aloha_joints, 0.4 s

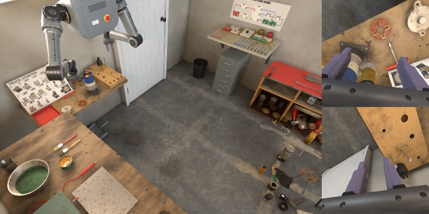R joints -30 8 -8 126 32 -95 -1, 250 -264 276, 0 0 -100, 34 94 0, 35. L joints -45 32 -21 122 -16 -67 18, 116 213 199, 2 -2 -100, 57 82 0, 94. Torso joints 728. Base. Camera -1250 752 1266, 45 -54 -72, -76 -65 1
[-0.777, 0.559, -0.361, 2.137, -0.284, -1.178, 0.311, 1.00, -0.529, 0.139, -0.136, 2.197, 0.559, -1.665, -0.021, 0.37, 0.728, 0.000, 0.000, 0.000]

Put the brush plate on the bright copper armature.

[-0.683, 0.521, -0.419, 1.828, -0.169, -0.991, 0.293, 1.00, -0.529, 0.141, -0.137, 2.198, 0.559, -1.665, -0.020, 0.37, 0.728, 0.000, 0.000, 0.000]
